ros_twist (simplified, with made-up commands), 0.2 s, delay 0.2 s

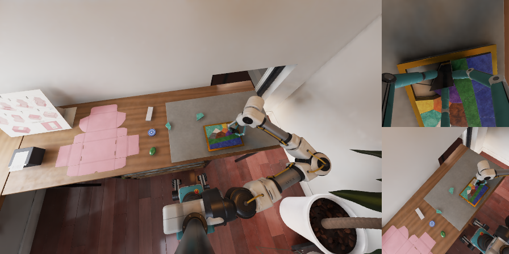R 451 -371 898, -6 5 -100, -75 66 7, 28, tips 0 -23 198, 17 10 198, -17 9 198. Base. Camera 176 -20 1725, 40 -6 -92, -17 -99 -1

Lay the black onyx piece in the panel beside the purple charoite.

twist: {linear: {x: 0.000, y: 0.000, z: -0.003}, angular: {x: 0.00, y: 0.02, z: 0.00}}
gripper: {position: 0.029}
thumb: {thumb_x: 0.000, thumb_y: -0.043, thumb_z: 0.010}
index: {index_x: 0.044, index_y: 0.026, index_z: 0.011}
middle: {middle_x: -0.048, middle_y: 0.031, middle_z: 0.015}
cmd_vel: {linear: {x: 0.000, y: 0.000}, angular: {z: 0.00}}
